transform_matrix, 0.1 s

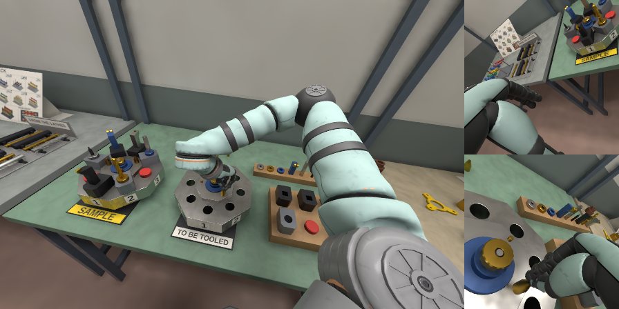R 408 -249 976, 0 0 -100, -5 -100 0, 0, tips 13 40 103, 20 42 106, 6 43 105. L 268 331 1201, 0 0 -100, -100 0 0, 81, tips 13 10 103, 18 -89 104, 3 -90 105. Base. Head -36 31. Camera 136 -49 1369, 62 -50 -61, -58 -81 8
right matrix: 0.999 -0.050 0.005 0.408 -0.050 -0.999 0.002 -0.249 0.005 -0.002 -1.000 0.976; gripper: 0.000; thumb: 0.013 0.040 0.103; index: 0.020 0.042 0.106; middle: 0.006 0.043 0.105
left matrix: 0.001 -1.000 -0.001 0.268 -1.000 -0.001 -0.001 0.331 0.001 0.001 -1.000 1.201; gripper: 0.081; thumb: 0.013 0.010 0.103; index: 0.018 -0.089 0.104; middle: 0.003 -0.090 0.105
base: 0.000 0.000 0.000
head: -0.623 0.543

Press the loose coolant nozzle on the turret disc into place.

right matrix: 0.999 -0.050 -0.004 0.408 -0.050 -0.999 -0.001 -0.251 -0.004 0.001 -1.000 0.966; thumb: 0.013 0.043 0.102; index: 0.019 0.039 0.104; middle: 0.005 0.039 0.104
left matrix: 0.001 -1.000 -0.003 0.269 -1.000 -0.001 0.000 0.331 0.000 0.003 -1.000 1.201
